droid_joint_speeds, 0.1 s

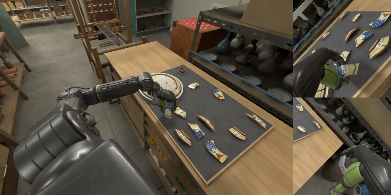R joints 47 94 -5 129 96 -91 39, 333 -353 363, 0 0 -100, 100 0 0, 96, tips 15 -12 123, 21 106 124, 4 106 125, -13 107 122, -28 104 102. L joints 16 60 -21 114 66 -59 0, 445 275 74, 2 -7 -100, -85 53 -5, 34, tips 16 -22 124, 23 -69 125, 6 -72 125, -9 -40 58, -21 -40 53. Torso joints 422. Base. Head 46 46. Camera 77 57 592, 49 50 -72, 71 -70 0

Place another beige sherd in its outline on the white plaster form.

[0.01, 0.01, -0.02, 0.00, 0.01, 0.01, 0.00, 0.00, 0.000, 0.000, 0.000, 0.000, 0.000, 0.000, 0.000, 0.000, 0.000, 0.000, 0.000, 0.000, 0.000, 0.000, 0.000, 0.75, -0.10, -0.24, -0.67, 0.93, -0.83, -1.62, 0.81, 0.000, 0.000, 0.000, 0.000, 0.000, 0.000, 0.000, 0.000, 0.000, 0.000, 0.000, 0.000, -0.003, -0.009, -0.010, 0.000, 0.000, 0.000, 0.00, 0.00, 0.00]
